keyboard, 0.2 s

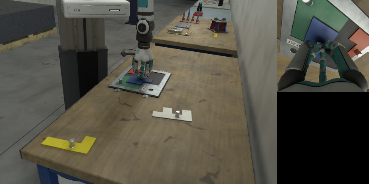R 43 483 1072, -1 100 0, 68 1 73, 10, tips 0 -14 146, 12 -4 146, 7 10 146, -8 10 146, -13 -4 146. Base. Camera 519, 3 48 88, 100 -6 0

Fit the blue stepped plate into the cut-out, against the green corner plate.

> f4 z18
